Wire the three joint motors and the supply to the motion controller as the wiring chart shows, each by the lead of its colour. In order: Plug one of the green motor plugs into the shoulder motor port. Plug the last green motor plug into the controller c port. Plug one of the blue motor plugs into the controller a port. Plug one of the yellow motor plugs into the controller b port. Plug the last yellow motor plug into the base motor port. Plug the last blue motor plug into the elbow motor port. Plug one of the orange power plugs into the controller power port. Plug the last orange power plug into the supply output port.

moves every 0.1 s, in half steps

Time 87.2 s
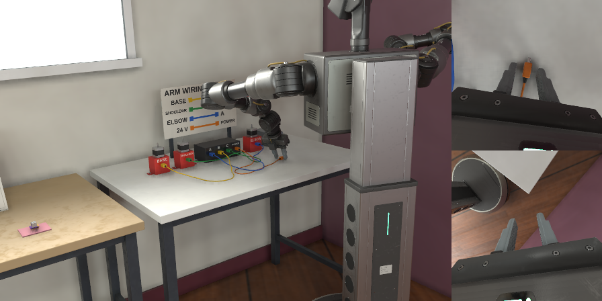C515 R673606783486599502511500599036e741524770 L561654781526588539583500444036e488572732

hold
L500500500500500500464
hold
hold
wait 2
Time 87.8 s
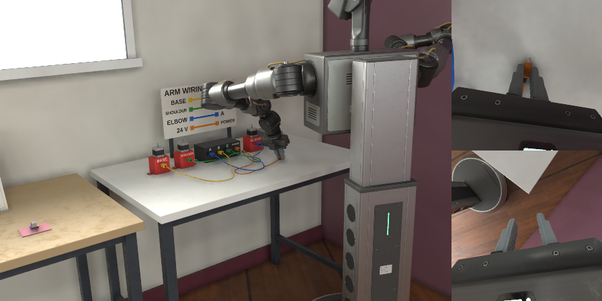C515 R673606783486599502511500599036e741524770 L561654782526588539583500444012e488572732

hold
L502496499
L500480500
L500462500
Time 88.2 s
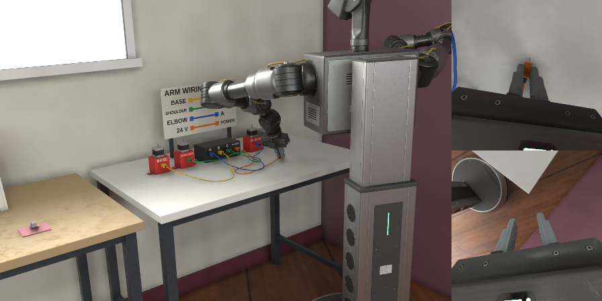C515 R673606783486599502511500599036e741524770 L560651782526588539583500444012e488571732

L500454500
L499458498
L500472500
hold
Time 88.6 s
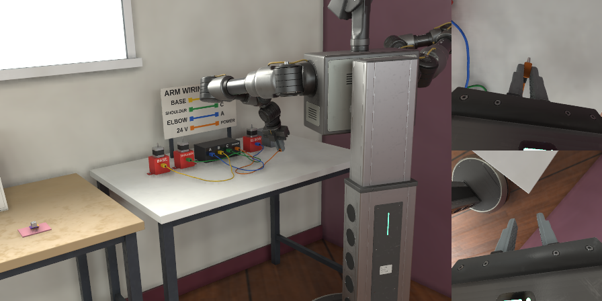C515 R673606783486599502511500599036e741524770 L561644781526588539583500444012e487565732

hold
hold
L503490512501490497500e509486511
L506476527502478499500e522476526
